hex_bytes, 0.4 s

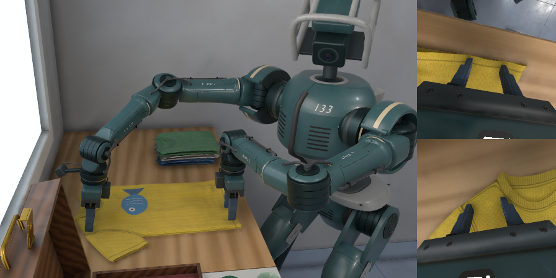R -301 700 1059, -14 99 -3, -15 0 99, 54. L 75 701 1126, -2 100 0, 13 0 -99, 54. Base. Camera 716, 1 40 92, 100 -2 0

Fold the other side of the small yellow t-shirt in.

80282C7FA7F980780095A7F87DD8017FB7F9802977800800800
